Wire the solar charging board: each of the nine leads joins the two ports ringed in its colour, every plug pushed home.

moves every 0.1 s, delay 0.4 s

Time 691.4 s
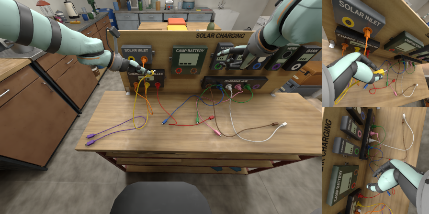C550 R547548340442539572555583499012t513522605i513557605m505536563e616518265 L485563343595528485508434426001t513471604i514453605m505463553e416495277 E500542

R449504511500500509500 L478493508482479489500e486504494
R448504511500500508500 L478493508482479489500e488504494
R449503511501500508500 L479492508482479488500e490502494
R449504510501500509500 L482495508481478488500e493503497
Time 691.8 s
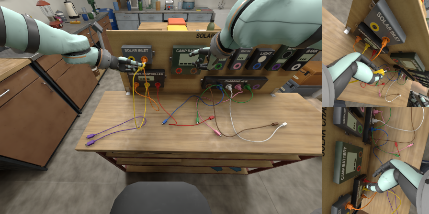C550 R525550345438532571545589499012t513522605i513557605m505536563e603516279 L476558347599510512514414451001t513471604i514453605m505463553e407496273 E500542

R450504510501500509500 L485500510483480489500e498503501
R451504511501500509500 L489514518489487493500e502512515
R453504510501499508500 L493526524495494498500e503521525
R463503509501499507500 L496525523e503522525
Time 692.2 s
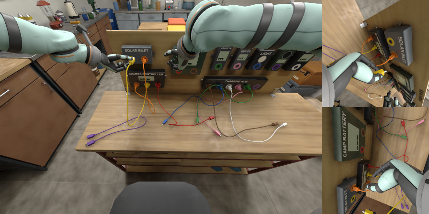C550 R502553351435524572534594499012t513522605i513557605m505536563e588518291 L466555352591500541509402480001t513471604i514453605m505463553e402497269 E500542

R474502506500500506500 L499517517e504517519
R486499502 L501508510e505511513
R494498499 L502503503
L503500500
